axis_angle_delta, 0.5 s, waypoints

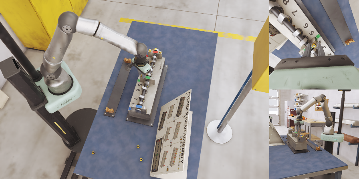R 465 -297 179, 0 -1 -100, -13 99 -1, 21. Base. Camera 64 -971 1347, 23 46 -86, 83 -55 -7

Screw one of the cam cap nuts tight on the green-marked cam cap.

position: 0.0 -0.1 0.0; rotation: 0.00 0.01 1.00 51.5; gripper: 0.0
base: 0.0 0.0 0.0
